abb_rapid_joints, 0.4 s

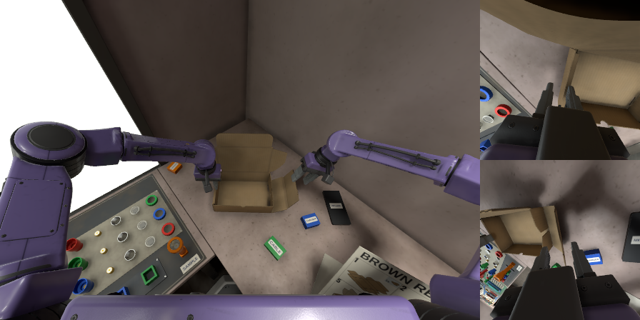R joints 103 59 58 102 -50 -67 50, 491 -233 147, -1 35 -94, -2 -94 -35, 44. L joints 103 25 49 94 -61 -63 77, 498 117 85, 0 -1 -100, -2 -100 1, 28. Torso joints 786. Base. Head 0 52. Camera 123 -2 735, 62 0 -79, 0 -100 0
T_ROB_R: MoveAbsJ [102.9,59.4,58.1,101.7,-49.9,-66.8,50.1], vmax, fine, tool0;
T_ROB_R: g_MoveTo 44.0;
T_ROB_L: MoveAbsJ [102.7,24.7,49.1,93.6,-61.2,-63.1,76.9], vmax, fine, tool0;
T_ROB_L: g_MoveTo 27.6;
Set_torso [785.9];
Set_base [0.0,0.0,0.0];
Set_head [0.1,52.0];

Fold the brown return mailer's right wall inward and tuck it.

T_ROB_R: MoveAbsJ [80.9,62.6,65.6,85.8,-22.2,-58.4,7.5], vmax, fine, tool0;
T_ROB_R: g_MoveTo 60.0;
T_ROB_L: MoveAbsJ [101.9,24.1,48.7,92.8,-61.5,-62.8,76.9], vmax, fine, tool0;
T_ROB_L: g_MoveTo 27.7;
Set_base [-0.1,0.0,0.0];
